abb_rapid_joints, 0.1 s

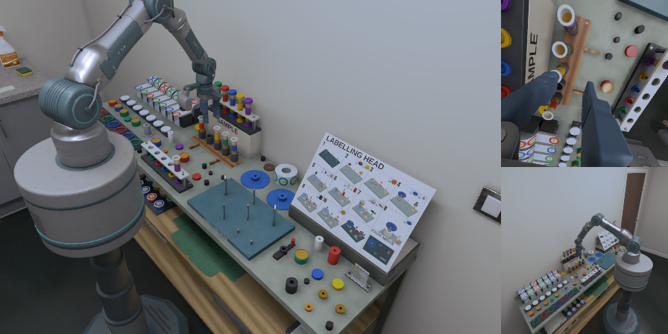R joints -14 56 89 0 36 -73, 620 146 1056, -1 0 -100, -100 5 1, 44. Torso joints 470. Base. Camera -286 -1028 1902, 57 56 -60, 71 -70 2
MoveAbsJ [-13.9,56.0,88.8,-0.1,35.8,-73.0], vmax, fine, tool0;
g_MoveTo 43.9;
Set_torso [469.7];
Set_base [0.0,0.0,0.0];

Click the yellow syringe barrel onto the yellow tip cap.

MoveAbsJ [-14.2,63.0,77.7,-0.1,39.1,-72.7], vmax, fine, tool0;
Set_base [0.0,-0.2,0.0];
